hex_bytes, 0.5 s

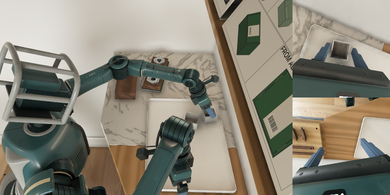R 75 739 501, 0 100 0, -27 0 96, 110. L 285 934 1012, 50 87 5, 12 -1 -99, 65. Base. Camera 986, 0 65 76, 100 0 0

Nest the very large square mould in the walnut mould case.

8008008008008008000007C380486C800800800698800800800
